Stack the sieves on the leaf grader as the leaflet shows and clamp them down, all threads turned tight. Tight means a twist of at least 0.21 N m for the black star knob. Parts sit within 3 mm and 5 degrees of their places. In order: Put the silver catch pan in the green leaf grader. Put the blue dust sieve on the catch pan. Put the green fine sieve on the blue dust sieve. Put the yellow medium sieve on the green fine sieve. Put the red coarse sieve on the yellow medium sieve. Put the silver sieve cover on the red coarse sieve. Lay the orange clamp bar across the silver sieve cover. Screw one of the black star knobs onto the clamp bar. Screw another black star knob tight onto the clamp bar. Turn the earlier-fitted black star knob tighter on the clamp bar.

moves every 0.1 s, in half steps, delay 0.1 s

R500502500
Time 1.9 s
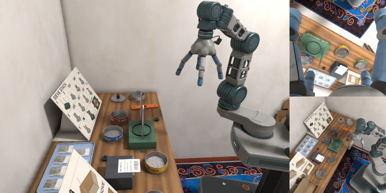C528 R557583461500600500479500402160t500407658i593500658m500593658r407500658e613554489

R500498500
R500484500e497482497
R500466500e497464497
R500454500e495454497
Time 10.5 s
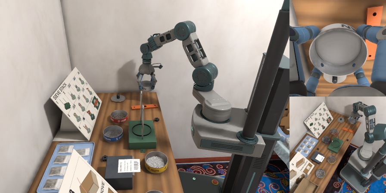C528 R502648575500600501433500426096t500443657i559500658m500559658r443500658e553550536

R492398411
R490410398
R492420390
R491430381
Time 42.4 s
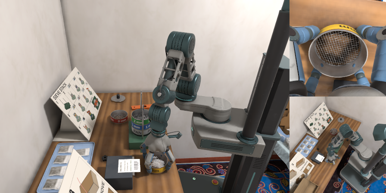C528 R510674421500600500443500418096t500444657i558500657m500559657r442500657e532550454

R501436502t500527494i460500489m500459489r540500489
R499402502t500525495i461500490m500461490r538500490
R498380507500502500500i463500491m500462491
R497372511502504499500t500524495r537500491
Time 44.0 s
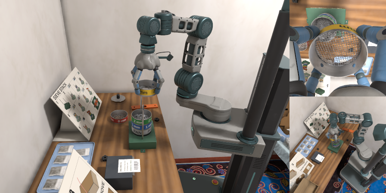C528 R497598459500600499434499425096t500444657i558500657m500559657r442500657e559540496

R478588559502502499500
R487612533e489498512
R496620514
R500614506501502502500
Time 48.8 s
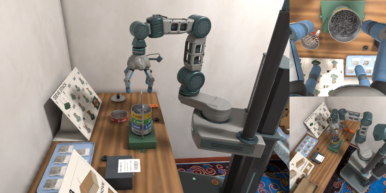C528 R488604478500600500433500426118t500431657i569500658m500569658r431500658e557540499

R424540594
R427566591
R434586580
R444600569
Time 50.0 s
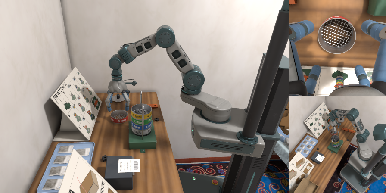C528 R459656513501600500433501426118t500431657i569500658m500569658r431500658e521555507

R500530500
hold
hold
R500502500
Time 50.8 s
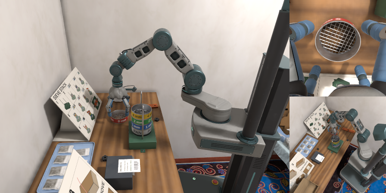C528 R459663513500600500433500426118t500431657i569500658m500569658r431500658e518557508

R504544501
R502550501
R502544499
R499530498t500507500i495500500m500495500r505500500
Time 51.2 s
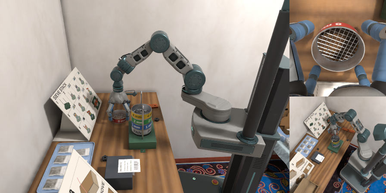C528 R460672513500600500433500426118t500431657i569500658m500569658r431500658e515560508

R500516500t500513500i489500500m500489500r511500500
R500510500t500512500i489500500m500489500r511500500
Rt500505500i490500500m500490500r510500500
Rt500499500i495500500m500501500r500500499
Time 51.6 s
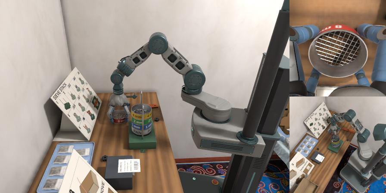C528 R460675513500600500433500426100t500442657i559500658m500561658r440500658e513562508

Rt500506499i492500499m500491499r508500499
R500502500t500518497i475500496m500474496r526500496
Rt500529494i460500490m500458490r542500490
R500490500t500530493i457500487m500455487r545500487
R500470500t500529494i458500488m500456488r543500488
R500440500t500527494i460500489m500459489r541500489
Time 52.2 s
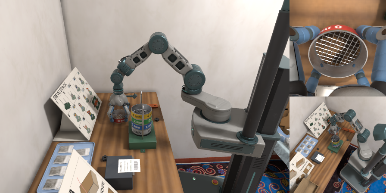C528 R460673513500600500433500426096t500444657i557500657m500559658r442500657e514562508

R501408498t500525495i462500490m500461490r539500490
R503386495i464500491m500462491r538500491
R506376492t500524495i465500491m500463491r537500491
R511374486t500524496i465500492r536500492
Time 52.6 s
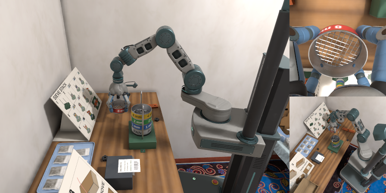C528 R460653513499600500433500426096t500444657i557500657m500559658r442500657e522554507

R515376481
R520378475
R524380470t500523496i466500492m499464492
R532384459
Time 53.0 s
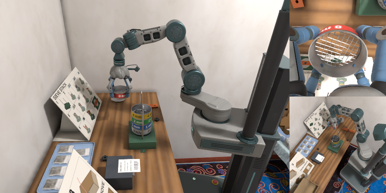C528 R464627508499600500433500426096t500444657i557500657m500559658r442500657e533546505

R541390450
R548400437
R558412428
R565434418e551490489
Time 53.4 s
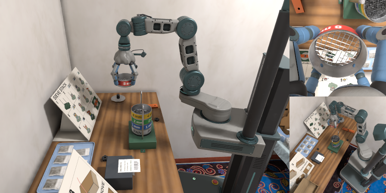C528 R472604497499600500433499426096t500444657i557500657m500559658r442500657e544542500

R571462410
R572496412
R564528416
R553560432
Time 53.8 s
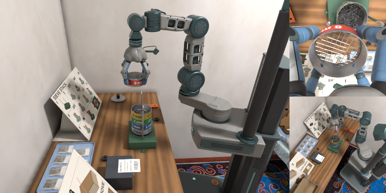C528 R487598479499600500433500426096t500444657i557500657m500559658r442500657e555540498

R538586453
R521600473
R509600487
R503586497
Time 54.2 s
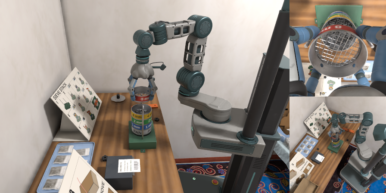C528 R493616471500600501433500426096t500444657i557500657m500559658r442500657e559540499

R500562500
R500536500m499464492
R500516500m499464492
Rm499464492
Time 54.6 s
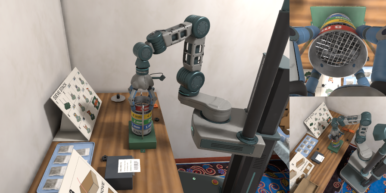C528 R493627471500600500433500426096t500444657i557500657m500559658r442500657e556540498

Rm499464492
Rm499464492
Rm498464492
R502504499m498464492
R502506499m498464492
R502510499m498464492
R502512499m498464492
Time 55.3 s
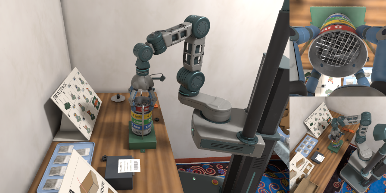C528 R493627470500600500433500426096t500444657i557500657m500559658r442500657e556540498

R500512500m498464492
R500512500m498464492
R500512500m498464492
R500512500m498464492
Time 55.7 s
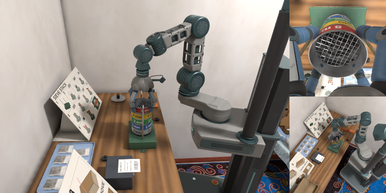C528 R494629470500600500433500426096t500444657i557500657m500559658r442500657e555540497

Rm498464492
Rm498464492
R500502500m498464492
Rm498464492
Rm498464492
Rm498464492
Rm498464492
Rm498464492
Rt500512499i482500498m499481498r519500498
Rt500499500i500500499m500499500r501500500
R500500500t500498500i502500500m500502500r498500500
Rt500496500i504500500m500504500r496500500
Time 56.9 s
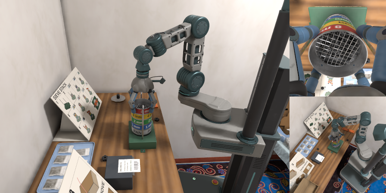C528 R494630470500600500433500426100t500442657i559500657m500561658r440500658e555540497

Rt500489500i509500500m500510500r490500500
Rt500489500i510500500m500510500r490500500
Rt500493500i507500500m500505500r495500500
R500498500t500499501i503500500
R500480500m500499500
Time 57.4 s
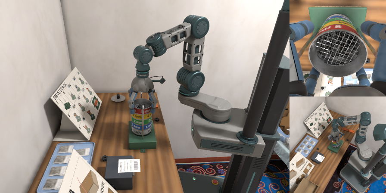C528 R494630470500600500433500426120t500431657i568500657m500570658r431500658e555540497

R501454502t500507500i494500500m500495500r505500500
R499424504t500511500i488500500m500489500r512500500
R497406509t500511500i488500500m500489500
R488412529t500512500i488500500m500489500r512500500
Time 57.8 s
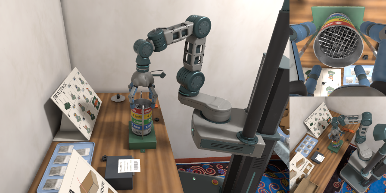C528 R494620471500600500433500426109t500437657i564500658m500565658r436500658e558540499

R479432554t500512500i488500500m500489500r512500500
R466460588t500512500i488500500m500488500r512500500
R456484611t500512500i488500500m500488500r512500500
R452508623t500512500i488500500m500487500r513500500
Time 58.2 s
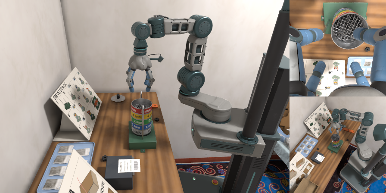C528 R489605481500600500433500426080t500452658i549500658m500552658r450500658e559540500

R450526626t500512500i488500500m500487500r513500500
R450538624t500506500i489500500m500487500r511500500
R452546623t500505500i495500500m500494500r506500500
R453552621t500502499m500498499r502500499
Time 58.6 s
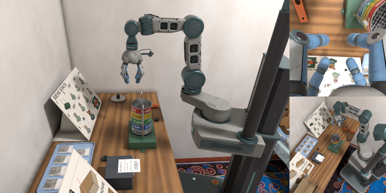C528 R479609507501600499433500426051t500466658i535500658m500536658r465500658e551541504

R452556619t500506498i493500497m500493497r507500497
R452562617t500501500i498500500m500498500r501500500
R454566616t500499501
R457570613m500501501
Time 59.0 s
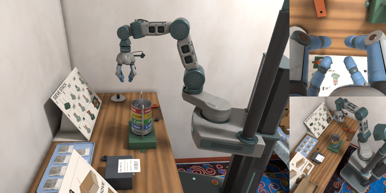C528 R470619531501600499433500426041t500471656i530500656m500530656r470500656e538546513

R456574611
R457580607
R458586604
R461592599
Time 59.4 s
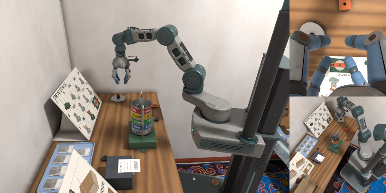C528 R461634554501600499433500426044t500469658i531500658m500532657r468500658e525557524

R463596593
R469596576
R476592558
R485574534
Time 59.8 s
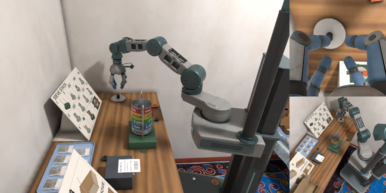C528 R454652573501600499433500426044t500469658i531500658m500532657r468500658e513575535

R493554517
R497528505
hold
R500504500
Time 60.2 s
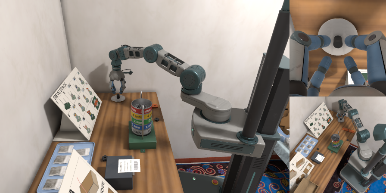C528 R452663577500600500433500426044t500469658i531500658m500532657r468500658e510584538

hold
hold
R502514499
R506526500
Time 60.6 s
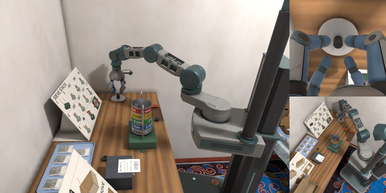C528 R452663577500600500433500426044t500469658i531500658m500532657r468500658e510584538

R506540500
R502546501
R500542500
R500530500t500506500i494500500m500494500r506500500
